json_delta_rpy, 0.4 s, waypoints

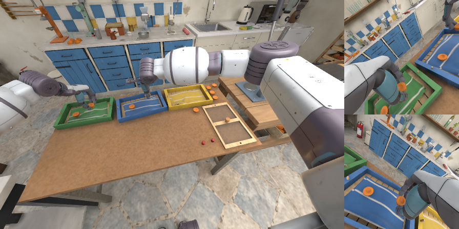R 813 22 112, 0 1 -100, 99 11 0, 31, tips 21 32 153, 30 84 155, 6 83 154. L 795 365 108, -1 0 -100, -97 23 1, 30, tips 21 -31 153, 30 -80 155, 6 -83 154. Base. Head -12 50. Camera 206 -16 601, 63 -13 -77, -21 -98 0

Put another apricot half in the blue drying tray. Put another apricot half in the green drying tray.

{"right": {"position": {"x": 2.3, "y": 40.9, "z": -32.3}, "rotation": {"roll": 0.0, "pitch": 0.1, "yaw": 1.1}, "grip": 0.14, "thumb": {"thumb_x": -0.1, "thumb_y": 2.9, "thumb_z": -0.2}, "index": {"index_x": -0.1, "index_y": -2.8, "index_z": -0.5}, "middle": {"middle_x": 0.1, "middle_y": -1.0, "middle_z": -0.4}}, "left": {"position": {"x": 12.4, "y": 47.8, "z": -30.8}, "rotation": {"roll": 0.1, "pitch": -0.3, "yaw": 3.5}, "grip": 0.13, "thumb": {"thumb_x": 0.1, "thumb_y": -3.7, "thumb_z": -0.6}, "index": {"index_x": -0.2, "index_y": 2.7, "index_z": -1.0}, "middle": {"middle_x": 0.0, "middle_y": 1.0, "middle_z": -0.5}}, "base": {"forward": 0.0, "left": 0.2, "turn_left": 0.0}}
